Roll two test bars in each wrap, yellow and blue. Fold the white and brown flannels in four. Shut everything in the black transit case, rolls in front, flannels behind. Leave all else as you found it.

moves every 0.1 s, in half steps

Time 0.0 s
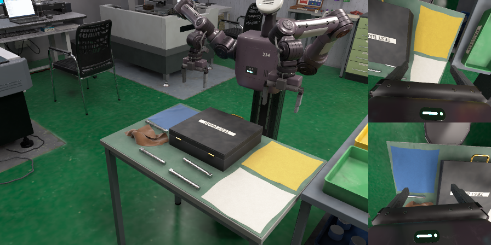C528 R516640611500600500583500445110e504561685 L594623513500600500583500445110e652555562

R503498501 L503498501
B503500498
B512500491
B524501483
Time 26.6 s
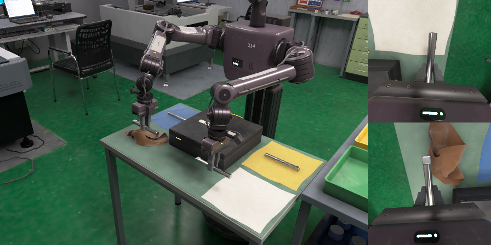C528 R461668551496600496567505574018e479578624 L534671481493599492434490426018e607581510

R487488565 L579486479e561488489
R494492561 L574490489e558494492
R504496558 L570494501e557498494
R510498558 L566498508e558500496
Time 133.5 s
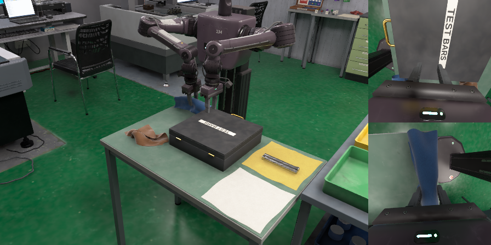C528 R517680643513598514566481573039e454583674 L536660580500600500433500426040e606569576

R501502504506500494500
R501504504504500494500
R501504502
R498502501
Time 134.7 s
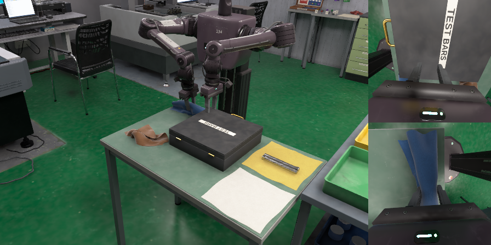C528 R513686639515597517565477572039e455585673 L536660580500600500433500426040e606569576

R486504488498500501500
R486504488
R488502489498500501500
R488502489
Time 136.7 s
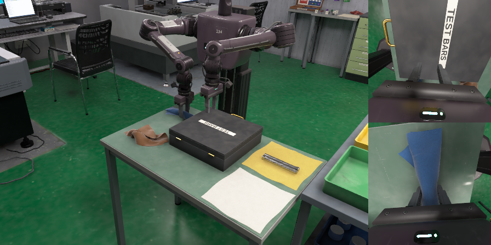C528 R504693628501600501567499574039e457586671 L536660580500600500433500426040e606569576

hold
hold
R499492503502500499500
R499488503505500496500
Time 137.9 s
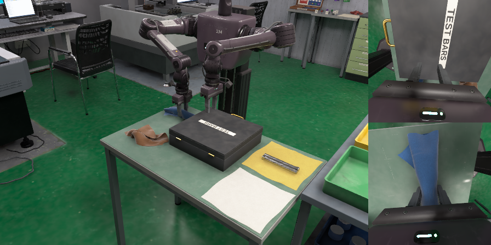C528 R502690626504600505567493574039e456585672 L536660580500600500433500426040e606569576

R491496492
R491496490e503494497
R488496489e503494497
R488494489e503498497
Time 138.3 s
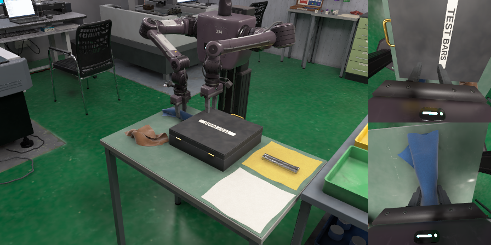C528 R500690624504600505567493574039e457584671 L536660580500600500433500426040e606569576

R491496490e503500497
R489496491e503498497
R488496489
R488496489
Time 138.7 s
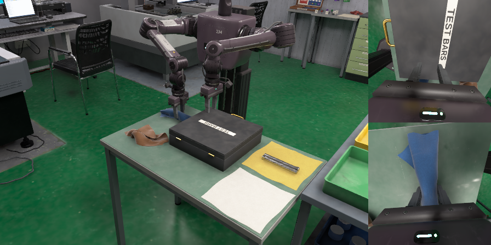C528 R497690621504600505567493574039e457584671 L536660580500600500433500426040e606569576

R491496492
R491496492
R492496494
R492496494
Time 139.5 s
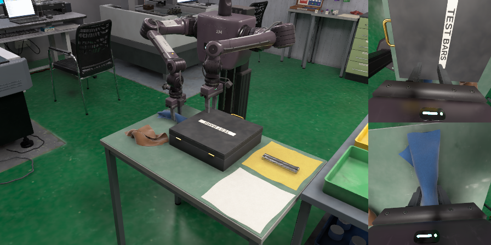C528 R494691617503600503567496574039e458585670 L536660580500600500433500426040e606569576

R495500497493500504500
R498498501
R498496501499500503500
hold
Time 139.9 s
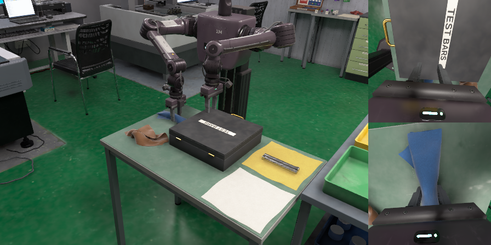C528 R493692616500600500567500574039e458585670 L536660580500600500433500426040e606569576

hold
hold
R499498503
hold
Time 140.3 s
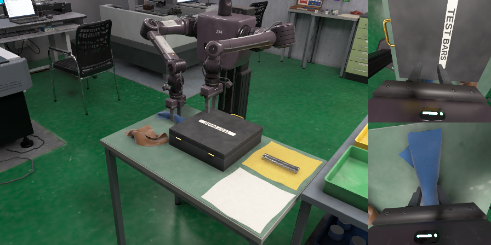C528 R493693616500600500567500574039e458585670 L536660580500600500433500426040e606569576

R501500502
R501502502500500500517
hold
hold
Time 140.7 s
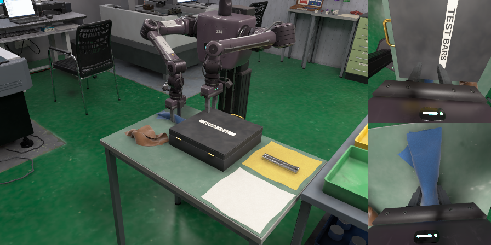C528 R493693616500600500567500574043e458586669 L536660580500600500433500426040e606569576

hold
hold
hold
hold
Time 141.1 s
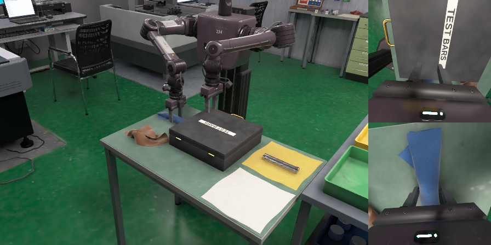C528 R493693616500600500567500574056e458586669 L536660580500600500433500426040e606569576

hold
hold
R501494502
R501490502
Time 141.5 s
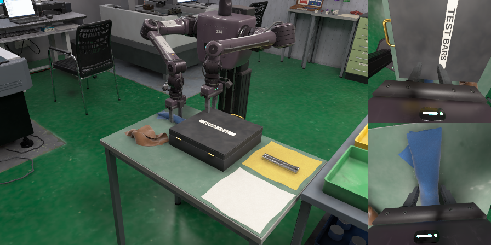C528 R493692616500600500567500574056e458586669 L536660580500600500433500426040e606569576

R499482504
R499476504
R499470503
R499466503
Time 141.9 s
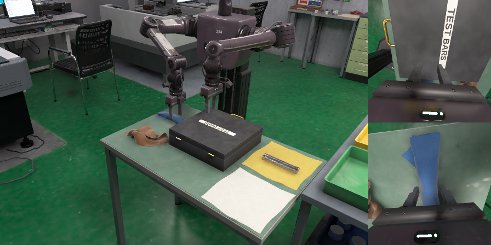C528 R493688616500600500567500574056e457583670 L536660580500600500433500426040e606569576

R497464505e498476507
R499464504e498478507
R499466503e498480507
R497468505e498484507
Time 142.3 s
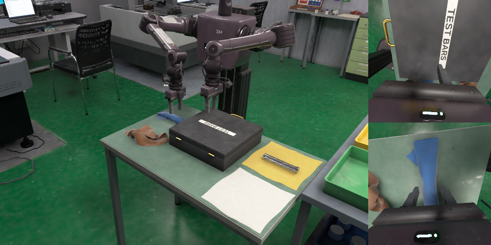C528 R492680616500600500567500574056e457578672 L536660580500600500433500426040e606569576

R489468512e490484516
R480470521500500500496e485482524
R467468534e475478540
R455468548500500500492e467478555
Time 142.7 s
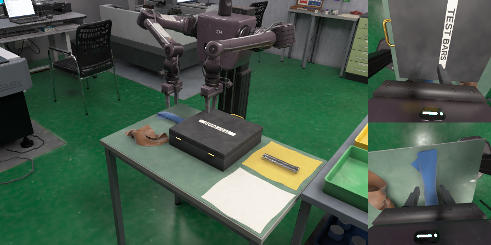C528 R487673622500600500567500574048e453574678 L536660580500600500433500426040e606569576

R445468558e465478566
R441468563500500500497e465480574
R437470564e467484580
R437472564500500500497e473486580
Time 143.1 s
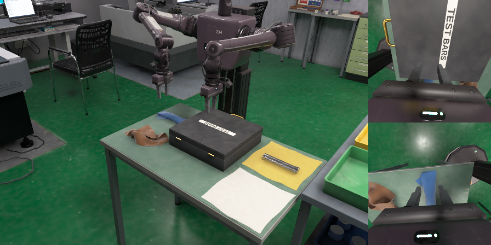C528 R473666635500600500567500574042e445569695 L536660580500600500433500426040e606570576

R443474558
R453478549
R465486536
R478492524
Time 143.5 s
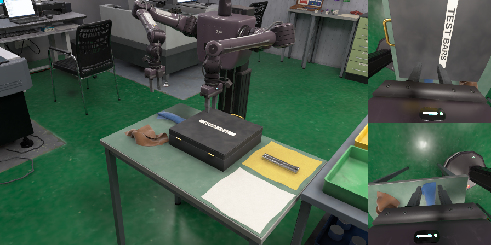C528 R464662644500600499567500574042e442568710 L536660580500600500433500426040e606570576

R490496514
hold
R501498502
hold
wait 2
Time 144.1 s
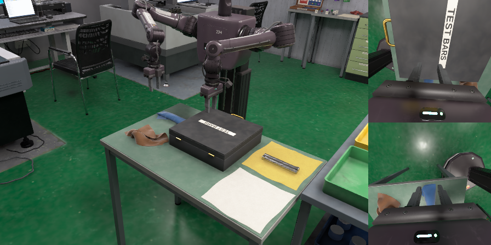C528 R463662645500600500567500574042e441568712 L536660580500600500433500426040e606570576

R503498497 L497498503
R507498489500502500497 L490500503500502500500
R512500479 L480502502
R516500472500504500500 L472502505500504500497
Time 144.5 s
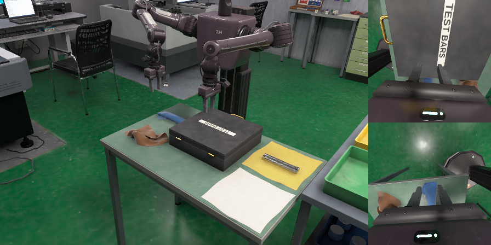C528 R465662642500600500568500573042e442567709 L532660580500600500432501427040e603569576

R520498464500504500500 L466500505500506500500
R523498459500506500500 L462502506500506500500
R525498454500506500496e517494448 L456502506498506501500
R526498452498506501495 L454502506499506503496
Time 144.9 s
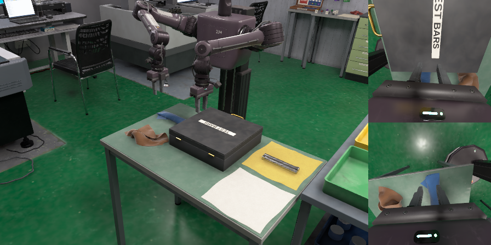C528 R469662632500600500571500570034e445567698 L523661581500600500429500430033e594569575

R526500452498506501500 L452502507501506502500
R528500451500506500500 L452502507500506500500
R527498453500506500500 L454502508498506501500
R524498457499506498497 L460502507498506501500
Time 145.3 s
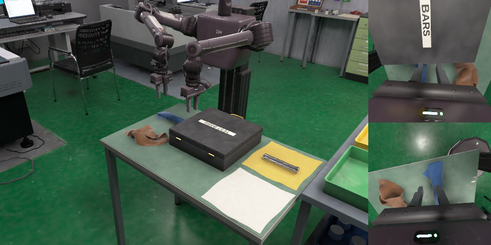C528 R475662621500600500574500567031e449568687 L513662582500600500425500433033e584569576

R520498464498506501500 L466502505500506500500
R518498471498504501500 L470500505501504502497e465498509
R514498479500502500500 L478500505
R508498487500502500500 L487500504500502500500
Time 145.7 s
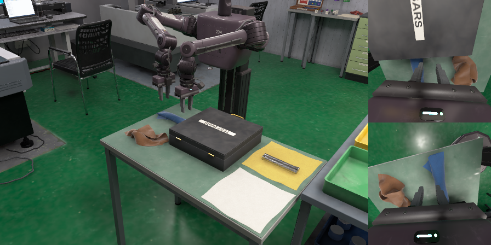C528 R478662615500600500576500565031e453569681 L507663583500600500424500435031e577568578

L495500504
hold
hold
hold
hold
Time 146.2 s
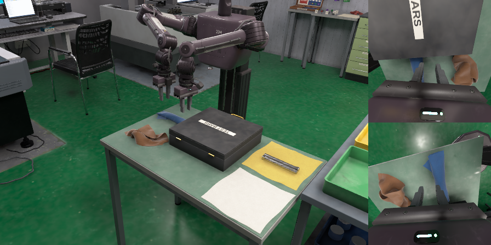C528 R479662614500600500576500565031e454569680 L506663583500600500423500436030e576568578

hold
B500502500
B498507501
B496514503
R506498500 B494522504
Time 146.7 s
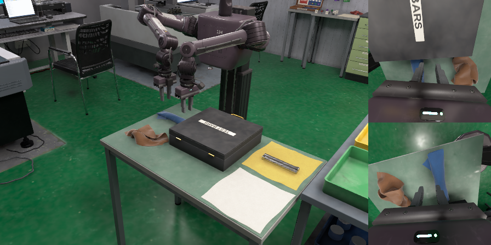C528 R481662613500600500576500565031e456569678 L509663582500600500424500435030e579568577

B492530505
B490537506
B489543507
B488549508
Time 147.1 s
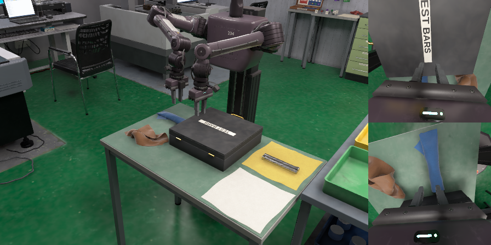C528 R498662604500600500575500566031e471569669 L526663573500600500425500434030e596568570

B486553509
B484557510
B484560511
B484563511
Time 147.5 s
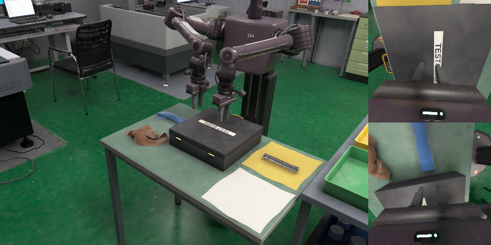C528 R520662592500600500573500568031e495569655 L549663562500600500427500432030e623568559

L502498499 B483564511
B482565511
B483564511
B483563511
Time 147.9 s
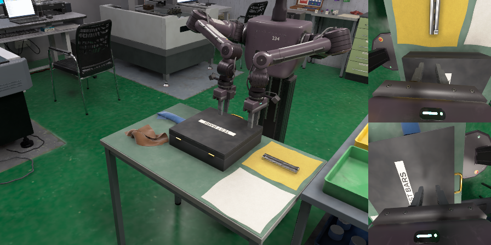C528 R554662576500600500571500571031e523569639 L584663547500600500429500429030e654568548

B484561510
B485559510
B486555509
B486550509
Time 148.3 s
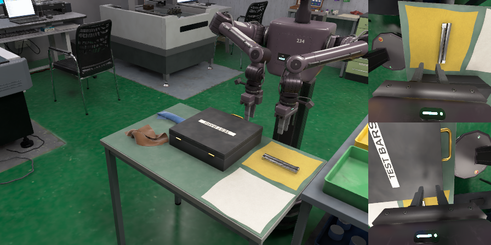C528 R582662563500600500568500573031e549569626 L613663535500600500431500427030e683568539

B488544508
B490538506
B492532505
B493525504
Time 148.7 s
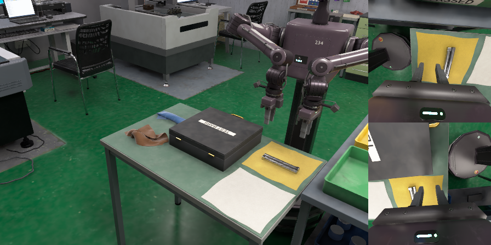C528 R601662556500600500567500574031e567569618 L632662528500600500433500426030e702568533

B495517503
B498510502
hold
hold
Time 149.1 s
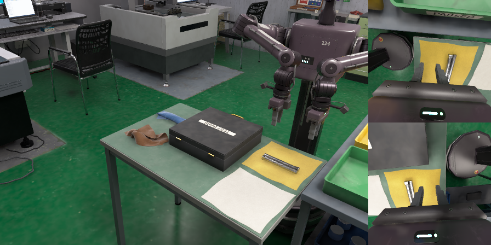C528 R606662553500600500566500575031e572569615 L638662526500600500433500425030e708568532

hold
hold
hold
hold
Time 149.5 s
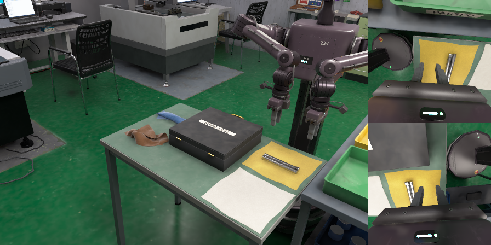C528 R606662554500600500566500575031e572569615 L638662526500600500433500425030e708568532

hold
hold
R500512500 L498512501
R499524496 L497524497
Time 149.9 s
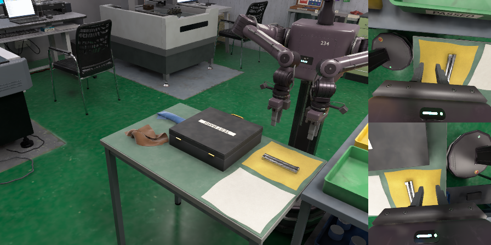C528 R606663553500600500566500575031e572569615 L638663526500600500433500425030e707569532

R498532492 L496532493
R498534492 L494532494
R498538492 L494536496
R498538492 L494538496
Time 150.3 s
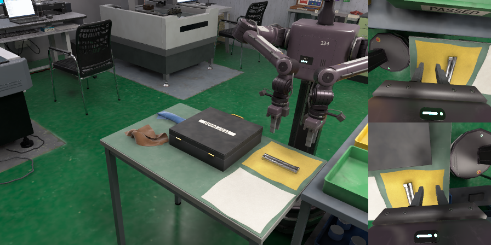C528 R605671551500600500566500575031e573574612 L636671524500600500433500425030e705573531

R498540492 L494538494
R499540492 L494538494
R499538492 L494538494
R498536492 L494536496
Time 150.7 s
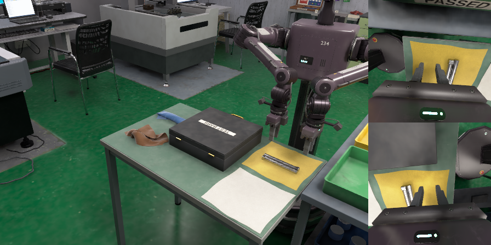C528 R605679549500600500566500575031e574579609 L635679523500600500433500425030e701578530

R498534494 L496534495
R499534496e514518485 L496534495
R499530496 L497530497
R501526496 L497524497
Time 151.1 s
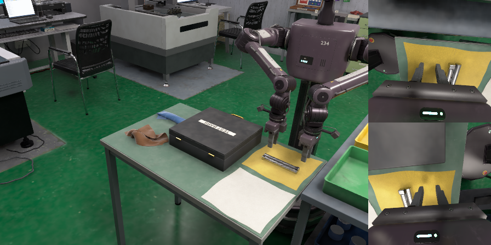C528 R605688547500600500566500575031e576583607 L634688521500600500433500425030e699583530

R499522498 L497520499
R500518500 L498516501e488508502
R501514502 L499512503e487504504
R501510502 L501510502
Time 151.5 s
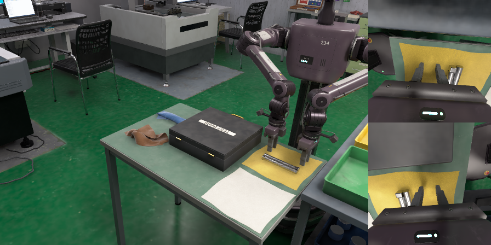C528 R605692546500600500566500575031e577586606 L633692521500600500433500425030e697584531

R499508503500502500500 L501508502
R498504501 L501506502
R501506504 L501506502
L501502502
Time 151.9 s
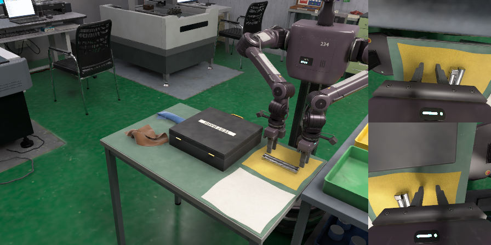C528 R604694546500600500567500574031e577588606 L633694521500600500433500425030e696585531

R501502504
hold
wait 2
R505502509 L506500506
R511502513 L510500511
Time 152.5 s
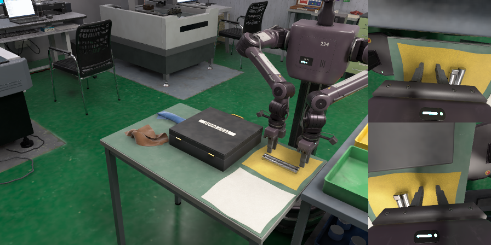C528 R605694547500600500567500574031e577588606 L634694521500600500433500425030e697585530

R514502517 L514500517
R514502518 L516500518
R515502520 L516500518
R515502520 L516500518
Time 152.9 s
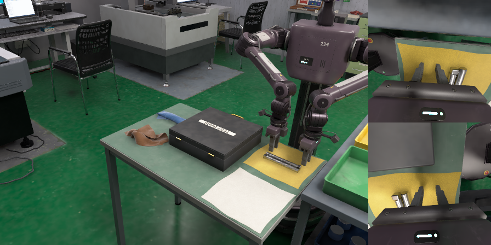C528 R608694550500600500567500574031e576588607 L637694524500600500433500425030e700585530

R517502520e498498501 L514500518
R514502518e500496500 L514500518
R514502518 L514502517
R514502518 L514500517
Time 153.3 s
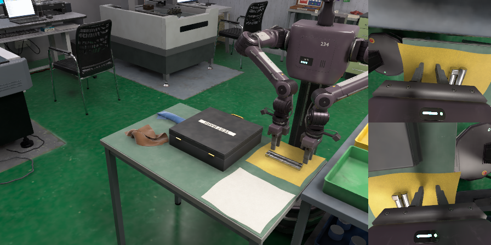C528 R611694554500600500567500574031e575587607 L640694528500600500433500425030e703585529

R513502515 L514500517
R511502515 L513502515
R509502514 L510502511
R508502512 L510502511
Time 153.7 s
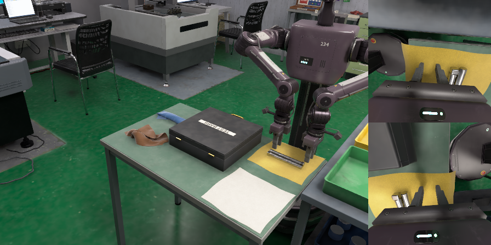C528 R613694556500600500567500574031e575587607 L642694530500600500433500425030e705585529

R507502510
L504502507
R502502506
hold
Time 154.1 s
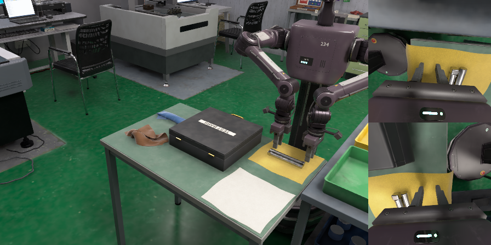C528 R614694557500600500567500574031e575587608 L642694531500600500433500425030e705585529

hold
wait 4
R501494504 L503494501
R499488503 L503486501
R498480501 L498478501
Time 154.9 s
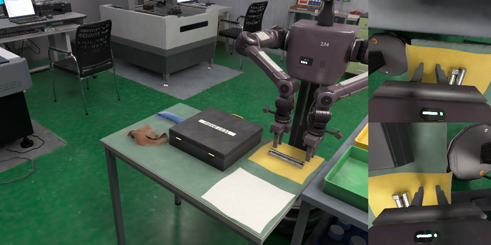C528 R614693557500600500567500574031e574586608 L643693531500600500433500425030e706584529

R498476501 L496476501500500500503
R497478499 L496478499
R496482495500500500503 L497482497500500500504
R491484490 L493486490
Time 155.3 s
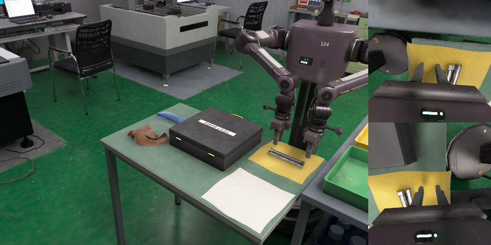C528 R613688556500600500567500574031e574584608 L642688530500600500433500425030e706582529

R485486486500500500506 L485486486498500501506
R478488478 L476486478
R472490471500500500508 L472488471500500500503
R468492466 L467490464
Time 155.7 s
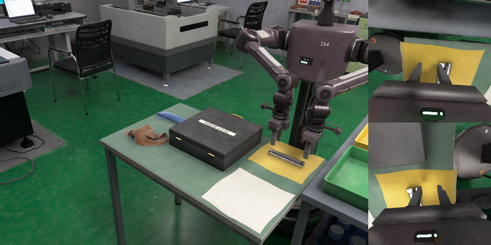C528 R608686551500600500567500574039e575583608 L637686525500600500433500425039e703581530

R465492463 L465492463
R466494465 L467494464
R469496468e518500486 L471496467
R474500471 L472498471
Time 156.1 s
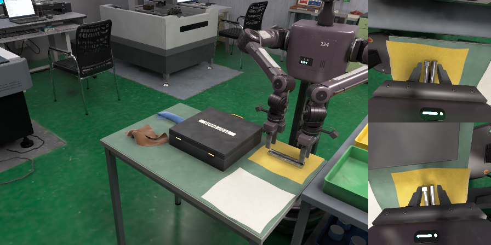C528 R601685543500600501567499574039e578583606 L630685516500600500433500425039e695582531

R474502471498500501500 L472502473e458506513
R474508473 L474508471
R472512473 L474512471
R472516473 L474516473
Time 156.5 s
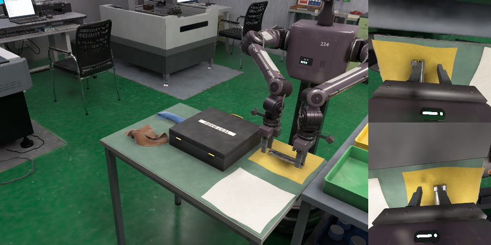C528 R595687536500600500567500574039e581585603 L624687510500600500433500425039e687585534

R475516474 L475516474
R478516478 L478514478
R483512480 L482512483
R488508489 L489508487
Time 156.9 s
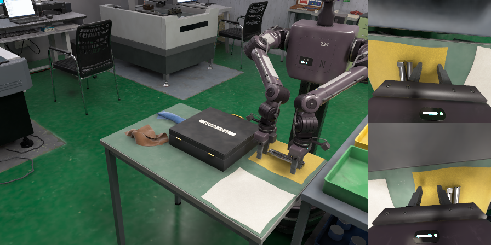C528 R590690530500600500567500574039e586590599 L618690504500600500433500425039e679590538

R494504494 L494506494
R497502499 L497502499
hold
hold
